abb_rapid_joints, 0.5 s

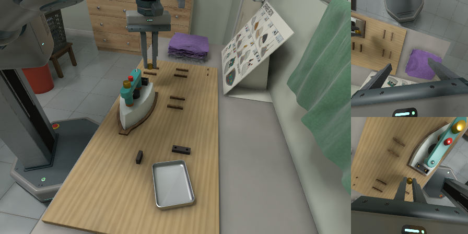R joints -53 130 62 121 111 -80 -25, 499 -265 120, 0 0 -100, -100 3 0, 20. L joints 119 5 -99 62 -61 98 -124, 660 -14 263, 0 0 -100, 0 100 0, 128. Torso joints 540. Base. Camera 394 -882 448, 24 69 -68, 96 -28 6
T_ROB_R: MoveAbsJ [-52.7,130.1,62.4,120.6,111.0,-80.4,-24.8], vmax, fine, tool0;
T_ROB_R: g_MoveTo 19.6;
T_ROB_L: MoveAbsJ [119.2,5.2,-99.3,61.7,-61.5,98.3,-123.8], vmax, fine, tool0;
T_ROB_L: g_MoveTo 128.0;
Set_torso [540.1];
Set_base [0.0,0.0,0.0];

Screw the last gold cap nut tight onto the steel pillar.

T_ROB_R: MoveAbsJ [-52.2,122.2,71.5,122.3,113.5,-91.5,-95.1], vmax, fine, tool0;
T_ROB_R: g_MoveTo 0.0;
T_ROB_L: MoveAbsJ [119.2,5.2,-99.3,61.6,-61.5,98.4,-123.9], vmax, fine, tool0;
